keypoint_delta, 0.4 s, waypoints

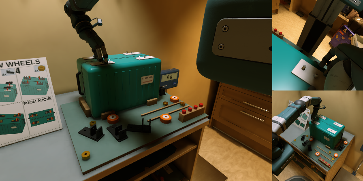R -136 156 620, 17 98 12, 52 1 -85, 32, tips 16 15 108, 16 80 109, 6 43 73. Base. Camera 399, 0 41 91, 100 -1 0

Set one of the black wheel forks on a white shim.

R500496500t500499501i500500500m500500501 B500500500
